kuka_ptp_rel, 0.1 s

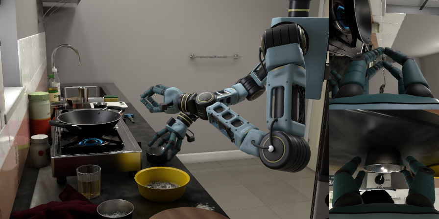R joints 34 28 -69 94 -148 41 105, 493 26 41, 45 53 -72, -76 65 0, 95, tips 19 -57 132, 19 55 132, -19 54 132, -19 -55 132. L joints -13 29 -26 132 134 32 63, 498 138 265, 98 -17 0, 0 4 100, 0, tips 18 5 131, 19 -7 131, -19 -8 131, -19 5 130. Torso joints 809. Camera 10 1209 493, 36 -91 -22, -93 -37 2

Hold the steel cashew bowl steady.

R: PTP_REL {A1 0.21, A2 -0.76, A3 -0.10, A4 -1.38, A5 0.26, A6 -0.52, A7 -0.47}
R: GRIP(100.9)
